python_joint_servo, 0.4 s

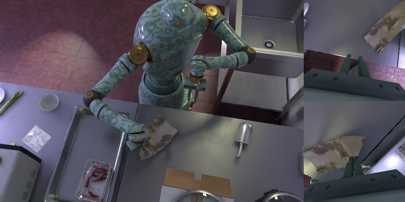R joints 80 81 -61 104 129 -121 58, 453 -466 103, -1 -1 -100, 9 -100 0, 4. L joints 99 4 -77 115 104 -111 98, 412 -104 160, 31 -33 -89, -71 -71 1, 22. Torso joints 218. Camera 859 -616 1409, -40 24 -89, 56 83 -3
right.servo_j([1.398, 1.409, -1.056, 1.814, 2.254, -2.107, 1.018])
right.gripper.move(0.004)
left.servo_j([1.730, 0.072, -1.337, 2.004, 1.812, -1.939, 1.717])
left.gripper.move(0.022)
torso.move(0.218)

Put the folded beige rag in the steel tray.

right.servo_j([1.393, 1.604, -1.047, 1.834, 2.312, -2.077, 1.152])
right.gripper.move(0.006)
left.servo_j([1.731, 0.072, -1.338, 2.004, 1.811, -1.940, 1.718])
